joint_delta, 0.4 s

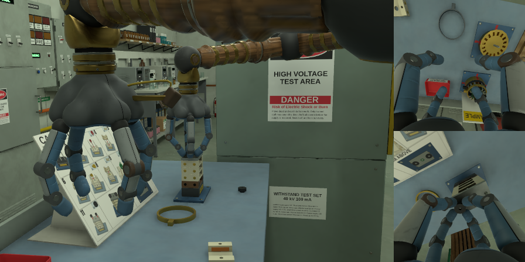R joints 34 85 -96 94 84 -84 -150, 714 -112 995, 0 0 -100, -86 -51 0, 24, tips 0 -21 177, 23 -1 178, 0 23 179, -21 0 178. L joints 87 84 -86 113 86 -96 4, 539 541 1079, 0 0 -100, -93 37 0, 99, tips 0 59 179, 60 0 179, 0 -59 179, -59 0 179. Torso joints 388. Camera 154 1022 1274, 42 -89 -17, -91 -42 -2

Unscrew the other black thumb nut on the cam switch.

R501494506500495493917508t500496500i505500499m499503499r496500500 L500500500500499500500501t500500500i500500500m500500500r500500500
